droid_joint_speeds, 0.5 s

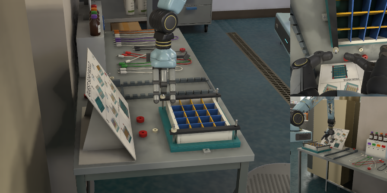R joints -7 45 21 106 -22 31 -54, 652 271 990, 0 6 -100, -10 99 6, 30, tips 0 -29 158, 30 122 159, 0 25 160, -30 122 159. Torso joints 663. Base. Camera 571 1829 1736, 9 -89 -44, -100 -9 -2

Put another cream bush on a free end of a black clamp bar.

[-0.33, 0.15, -0.04, -0.36, 0.06, 0.17, 0.31, 0.80, 0.000, 0.000, 0.000, 0.000, 0.000, 0.000, 0.000, 0.000, 0.000, 0.000, 0.002, 0.000, 0.000, 0.000, 0.000, 0.000]
